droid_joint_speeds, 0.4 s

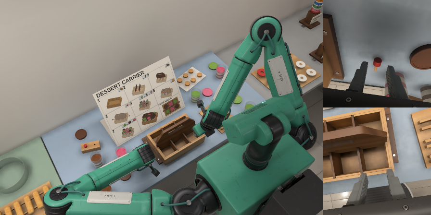R joints 138 4 -128 139 -96 46 127, 370 -43 128, 34 0 -94, 1 -100 1, 35. L joints 99 59 -123 139 -134 69 92, 453 248 34, 44 1 -90, -1 100 0, 34. Torso joints 567. Base. Camera -158 456 1280, 52 -30 -80, -53 -84 -3

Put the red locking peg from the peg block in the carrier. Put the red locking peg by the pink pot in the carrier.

[0.05, -0.28, 0.34, -0.19, 0.38, 0.08, 0.01, 0.68, 0.47, 0.10, 0.23, -0.05, 0.87, 0.17, -0.32, 0.69, -0.002, 0.000, 0.000, 0.000]
